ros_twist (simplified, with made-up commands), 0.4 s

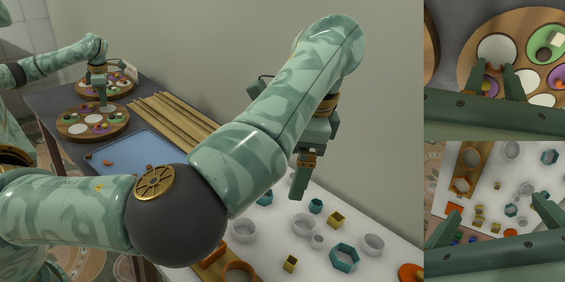R 497 -471 295, -1 0 -100, 77 64 0, 110. L 516 353 59, -1 0 -100, -50 -87 1, 28. Base. Camera 117 -653 634, 56 57 -59, 74 -67 5

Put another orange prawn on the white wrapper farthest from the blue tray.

right_twist: {linear: {x: 0.000, y: 0.000, z: 0.000}, angular: {x: 0.00, y: 0.00, z: 0.00}}
right_gripper: {position: 0.110}
left_twist: {linear: {x: 0.002, y: 0.001, z: -0.033}, angular: {x: 0.00, y: -0.02, z: -0.02}}
left_gripper: {position: 0.028}
cmd_vel: {linear: {x: 0.000, y: 0.000}, angular: {z: 0.000}}
